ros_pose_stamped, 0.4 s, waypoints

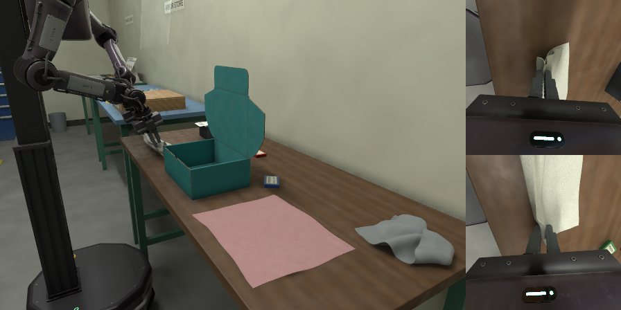R 325 -93 61, 33 0 -95, 95 0 33, 9. L 324 137 61, 32 0 -95, 95 1 32, 3. Base. Camera -9 -1341 446, 46 83 -33, 87 -49 0
right_pose: {position: {x: 0.3249, y: -0.0926, z: 0.0610}, orientation: {x: 0.696, y: 0.699, z: 0.116, w: 0.117}}
right_gripper: {position: 0.0089}
left_pose: {position: {x: 0.3244, y: 0.1365, z: 0.0607}, orientation: {x: 0.695, y: 0.700, z: 0.116, w: 0.115}}
left_gripper: {position: 0.0031}
base: {forward: 0.0000, left: 0.0000, turn_left: 0.000}

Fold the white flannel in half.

right_pose: {position: {x: 0.3026, y: -0.0917, z: 0.0410}, orientation: {x: 0.688, y: 0.690, z: 0.157, w: 0.158}}
right_gripper: {position: 0.0050}
left_pose: {position: {x: 0.3020, y: 0.1375, z: 0.0407}, orientation: {x: 0.687, y: 0.692, z: 0.157, w: 0.157}}
left_gripper: {position: 0.0000}
base: {forward: -0.0008, left: -0.0009, turn_left: 0.000}
